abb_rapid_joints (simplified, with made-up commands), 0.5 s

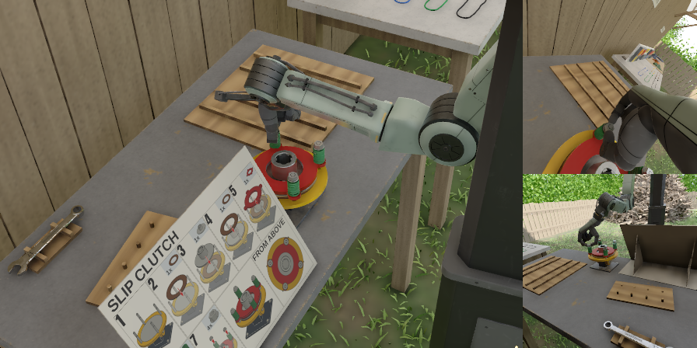R joints -87 19 81 -36 -91 76, 224 546 143, 0 1 -100, 99 14 0, 7, tips 22 37 129, 24 72 131, 8 54 75, -13 51 67. Torso joints 833. Base. Camera -866 82 1149, 66 31 -69, 37 -93 -6
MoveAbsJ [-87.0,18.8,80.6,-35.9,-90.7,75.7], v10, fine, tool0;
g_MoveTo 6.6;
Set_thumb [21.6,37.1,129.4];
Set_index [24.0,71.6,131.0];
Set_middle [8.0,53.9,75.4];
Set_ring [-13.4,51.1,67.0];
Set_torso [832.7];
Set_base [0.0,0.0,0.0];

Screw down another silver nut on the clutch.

MoveAbsJ [-87.9,29.8,63.1,-35.4,-105.0,106.2], v150, fine, tool0;
g_MoveTo 7.5;
Set_thumb [21.5,36.0,129.4];
Set_index [24.0,72.5,131.1];
Set_middle [8.0,53.9,75.3];
Set_ring [-13.4,51.2,66.9];
